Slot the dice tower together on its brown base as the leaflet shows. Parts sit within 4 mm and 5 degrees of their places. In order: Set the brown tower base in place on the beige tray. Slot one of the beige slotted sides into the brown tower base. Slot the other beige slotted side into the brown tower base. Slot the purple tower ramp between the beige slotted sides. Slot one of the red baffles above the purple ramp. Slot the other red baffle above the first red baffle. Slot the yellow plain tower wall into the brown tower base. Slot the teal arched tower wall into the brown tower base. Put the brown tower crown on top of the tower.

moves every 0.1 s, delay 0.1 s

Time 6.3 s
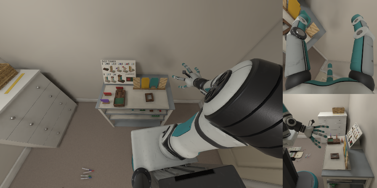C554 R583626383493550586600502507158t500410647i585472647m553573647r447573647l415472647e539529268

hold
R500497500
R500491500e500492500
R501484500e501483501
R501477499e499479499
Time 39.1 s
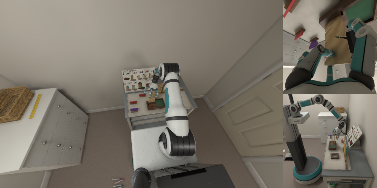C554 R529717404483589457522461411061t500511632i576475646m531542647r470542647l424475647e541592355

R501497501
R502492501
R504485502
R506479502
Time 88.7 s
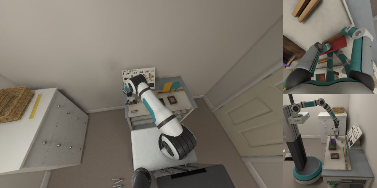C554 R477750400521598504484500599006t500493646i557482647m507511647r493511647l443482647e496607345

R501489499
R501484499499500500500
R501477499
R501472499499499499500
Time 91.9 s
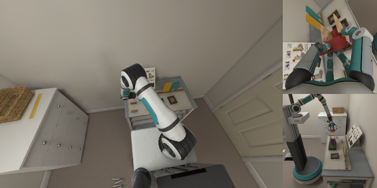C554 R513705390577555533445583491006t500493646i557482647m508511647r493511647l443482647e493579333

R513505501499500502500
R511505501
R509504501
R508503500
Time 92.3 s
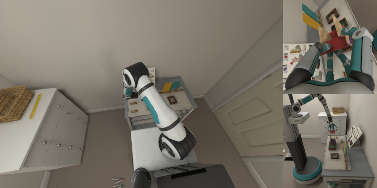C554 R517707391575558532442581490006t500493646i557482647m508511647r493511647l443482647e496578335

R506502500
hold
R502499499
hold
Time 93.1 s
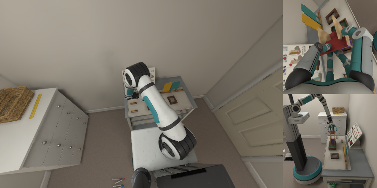C554 R520709391575558532442581490006t500493646i557482647m508511647r493511647l443482647e497579336

R513505500500500499500
R512506501
R510505501499500500500
R507502500
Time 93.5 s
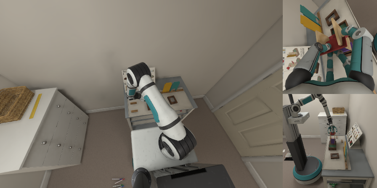C554 R524711392576557531443582490006t500493646i557482647m508511647r493511647l443482647e498581338

R505501499
R503500499
hold
hold
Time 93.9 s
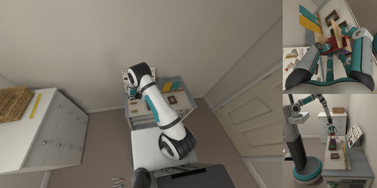C554 R526712392576557531443581490006t500493646i557482647m508511647r493511647l443482647e499582339

Rt500489499m505506500r495506500
hold
Rt500489499m505506500r495506500
Rt500489499m503505501r497505501
Rt500484502m501502500r499502500
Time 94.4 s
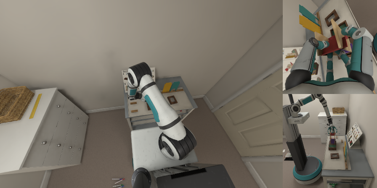C554 R526712392576557531443581490022t500482644i557482647m512516647r489516647l443482647e499582339

Rt500488503m500500499r500500499
Rt500493502m499499499r500499499
Rr500499500
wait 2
R499498498
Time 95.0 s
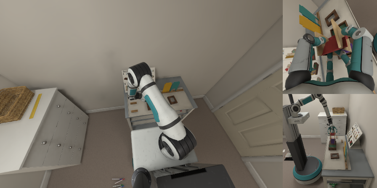C554 R526712392576557531443581490032t500469646i557482647m512517646r488517647l443482647e499582339

R496495497
R491491495
R487487493
R487482493500503503500
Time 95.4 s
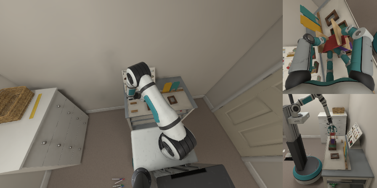C554 R523710390576557531443581490032t500469646i557482647m512517646r488516647l443482647e498580338

R491479496499507506500
R505477502498513510500
R519478508497518515500
R534481515498523519500
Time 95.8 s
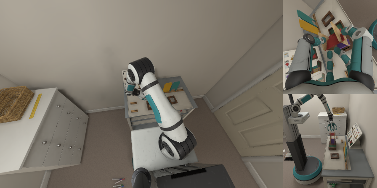C554 R522701390572566519433574497032t500469646i557482647m512517646r488516647l443482647e501572335

R544483520499526522500
R549486523501527523500
R550489524504527523500
R550491524506527522500
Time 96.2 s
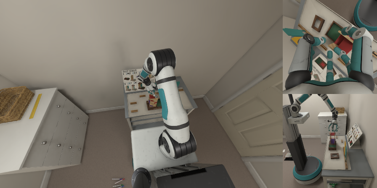C554 R539695398549587495417549527032t500469646i557482647m512516646r488516647l443482647e522563337

R550492524508527522500
R549494525511527521500
R548496526513527519500
R546499528515527517500
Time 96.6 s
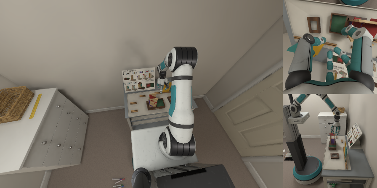C554 R559693410516599495426515565032t500469646i557482647m512516646r488516647l443482647e543561339

R543501530517527516500
R539504532518526514500
R534507533519526512500
R525513531518523510500
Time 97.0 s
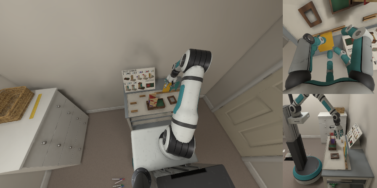C554 R577694424495598518458482589032t500469646i557482647m512516646r488516647l443482647e558564339

R516518527516519507500
R508520520511513504500
R503519511507508502500
R499514504504504501500
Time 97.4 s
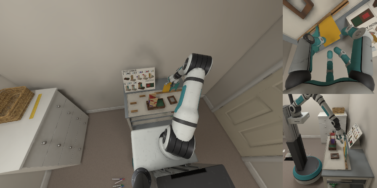C554 R584702436493592538484461591032t500469646i557482647m512516646r488516647l443482647e565571342

R498509500
R498504499
R499501499
hold
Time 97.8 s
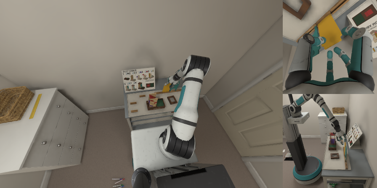C554 R584706437494591540486459590031t500469646i557482647m512516646r488516647l443482647e566574344

hold
hold
hold
R498499498
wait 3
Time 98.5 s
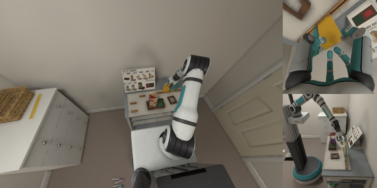C554 R583706436494591540486459590031t500469646i557482647m512516646r488516647l443482647e565574344

Rt500511502i514495499m505506499r495506499l486495499
Rt500516498
Rt500518496m505506499r495506499l487496499
Rt500522491i508497500m506509501r494508500l491497500
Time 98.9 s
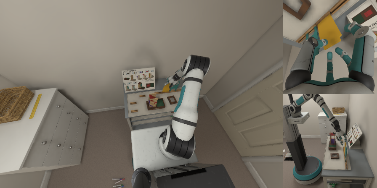C554 R583706436494591540486459590031t500481647i568478646m515521645r485521646l432478647e565574344

Rt500520491i506498500m507510501r494509501l494498500
Rt500519490i505498500m507510501r493510501l495499500
Rt500514491i503499500m507510501r493510501
Rm508510500r493510500
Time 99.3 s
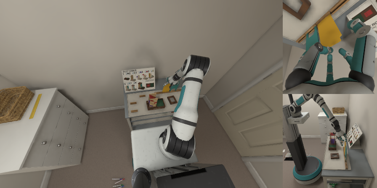C554 R583706436494591540486459590038t500505636i575476646m522531646r478530647l425476647e565574344

Rm508510500r493510500
Rm506508500r494508500
Rt500501500
Rr498503500
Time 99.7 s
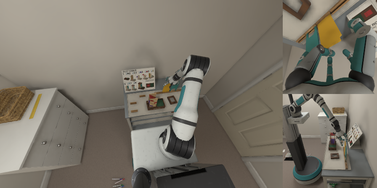C554 R583706436494591540486459590060t500511631i576475646m531542647r470541647l424476647e565574344

R499500499t500501499
R499503499
R500508499t500499500
R500516499t500499501
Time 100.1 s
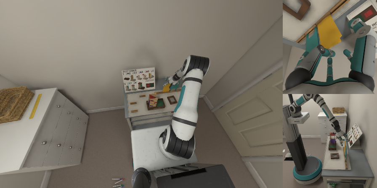C554 R583707437494591540486459590063t500512630i576475646m531543647r469543647l424476647e565575345

R500522499
R500522500
R500517502
R499510502
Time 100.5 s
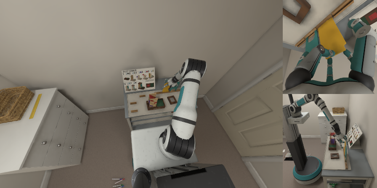C554 R583716437494591540486459590062t500511631i576475646m531543647r469543647l424476647e566581347

R499504502
hold
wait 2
Rm493491501r506492501
Rm496494503r504494503
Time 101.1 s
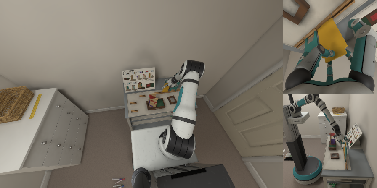C554 R583718438494591540486459590062t500511631i576475646m531543647r469543647l424476647e566584349

Rm496494503r504494503
Rm495493502r505493502
Rm493491500r507491500
Rm492490499r507490499
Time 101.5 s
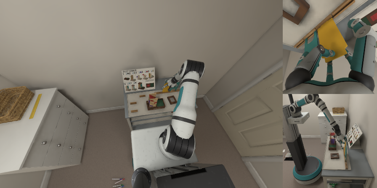C554 R583718438494591540486459590051t500511632i576475646m526536650r474536650l424476647e566584349

Rm492490498r508490498
Rt500501498m493490498r507490498
Rm493490498r507490498
Rt500502495m493490498r507490498
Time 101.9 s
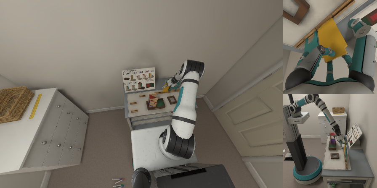C554 R583718438494591540486459590033t500511631i576475646m518525649r482525649l424476647e566584349

Rt500503494m493489497r507489497
Rt500505492r506489496
Rt500507492m497491497r503491497
R500497499t500509494m499492497r502491497
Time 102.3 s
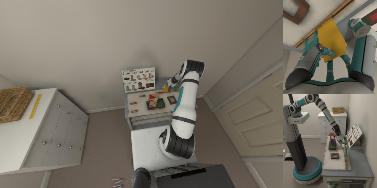C554 R583718438494591540486459590024t500510630i576475646m514521649r486521649l424476647e566584349

R500494498t500510496r501492497
R500489498
R500484498
R500478498m498489496r502489496
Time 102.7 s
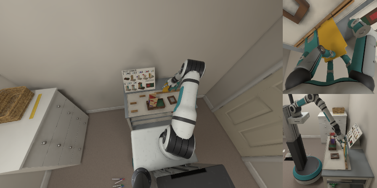C554 R583716438494591541486459590030t500514630i576475646m514524650r486524650l424476647e566582348

R498474498m498488496r502488496
R491472497
R482473495
R470477491
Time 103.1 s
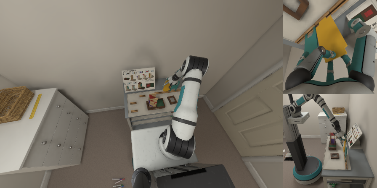C554 R581706438494591541486459590031t500515630i576475646m514524650r485524650l424476647e564575345

R460480487t500505496
R451483482
R447486478500499500500
R447489476499497500500
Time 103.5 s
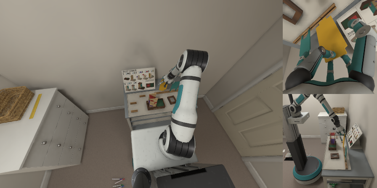C554 R565697432494591541486459590032t500515630i576475646m514524650r485524650l424476647e555564340

R449490475499493500500
R452492475498486500500
R455493474497480500500
R458495474497473500500
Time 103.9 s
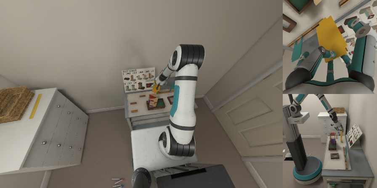C554 R542693422490592538475460588032t500515630i576475646m514524650r485524650l424476647e545556334

R460496474497468499500
R461496474497466498500
R461497472497466498500
R462499470497465498500
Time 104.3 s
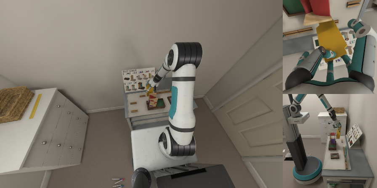C554 R523692411478594527438465570032t500515630i576475646m514524650r485524650l424476647e540552331

R466502469498465498500
R476506469498465497500
R487509470498466497500
R501513477499469498500
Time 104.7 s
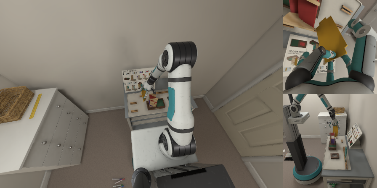C554 R509693397472596510409471530032t500515630i576475646m514524650r485524650l424476647e534552330

R512517484499473498500
R517519491499480498500
R516518497500487499500
R511514498500493499500
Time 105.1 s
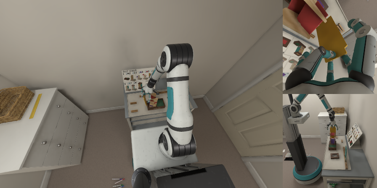C554 R511700389474597497404474492032t500515630i576475646m514524650r485524650l424476647e534555334

R506510499
R503506499
R502503499
hold
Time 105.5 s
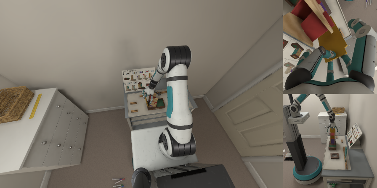C554 R514706389475597495404475485032t500515630i576475646m514524650r485524650l424476647e535559337

hold
R501499499501500500500
hold
hold
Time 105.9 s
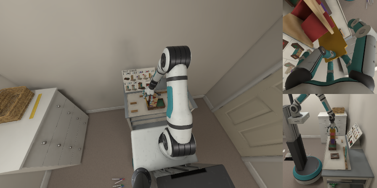C554 R515706389476597496404475485032t500515630i576475646m514524650r485524650l424476647e535559337

hold
hold
hold
R502499500
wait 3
R502501499
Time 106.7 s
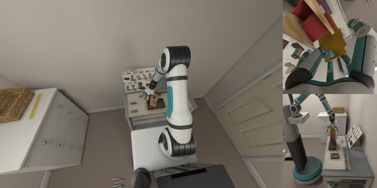C554 R515706389476597496404475485032t500515630i576475646m514524650r485524650l424476647e535559337

R504504499500500499500
R505506500
R504507500500500499500
R503506499
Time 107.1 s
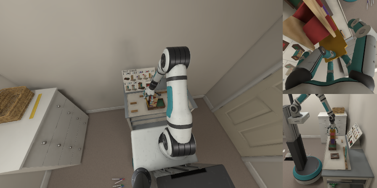C554 R516708390477597496404476485032t500515630i576475646m514524650r485524650l424476647e536560338

R502504498
R501501499
R500502499
R499502499
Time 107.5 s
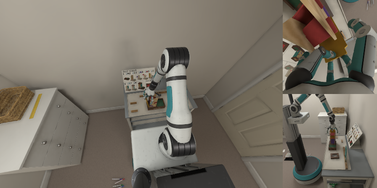C554 R516710390477597496404477485032t500515630i576475646m514525650r486525650l424476647e536561339

R499502499
R497502499
R495501498
R495500498
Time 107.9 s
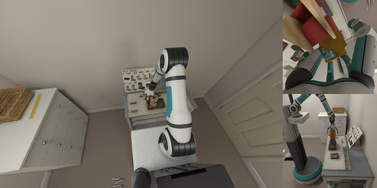C554 R515710389477597496404477485033t500515630i576475646m514525650r486525650l424476647e535562340

R497499499
R502499499500500502500
R507499500500500505500
R514500501499500508500
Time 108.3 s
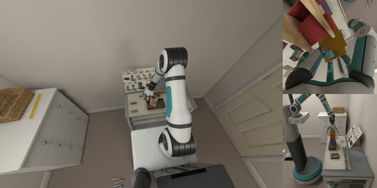C554 R514710389476597496404475485032t500515630i576475646m514525650r486525650l424476647e535562339

R520500502498500511500
R522500502498500511500
R521501502499500510500
R517501502499500509500
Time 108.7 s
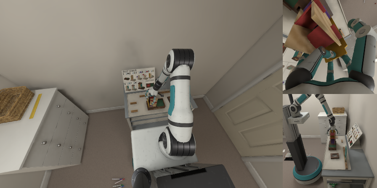C554 R522710390462592494409462486032t500515630i576475646m514525650r486525650l424476647e543564342

R514500502499500507500
R509499500499500504500
hold
R500499499
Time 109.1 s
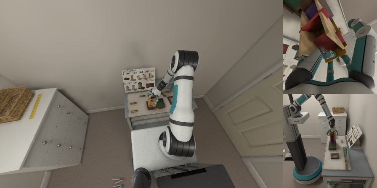C554 R526711391454589493412454487032t500515631i576475646m514525650r486525650l424476647e549567343

hold
hold
hold
R500501499
R500502499
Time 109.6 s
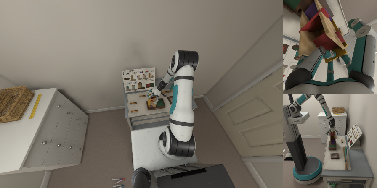C554 R526711391455589493412454487032t500515631i576475646m514525650r486525650l424476647e549567343

R500504498500500499500
R500505498
R499504499
R500502499
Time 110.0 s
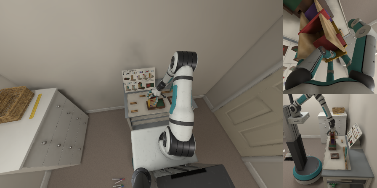C554 R526713391455589492412455487032t500515631i576475646m514525650r486525650l424476647e549569344

hold
hold
hold
R500500499500500499500t500501500m507509501r493509501
Rt500500501m506508500r494508500
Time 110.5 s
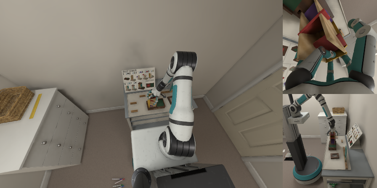C554 R526713391455589493412455487032t500515630i576475646m514525650r486525650l424476647e549569345

R501499499t500499500
R501499499t500499500m506509500r494509500
Rm508511500r492511500
hold
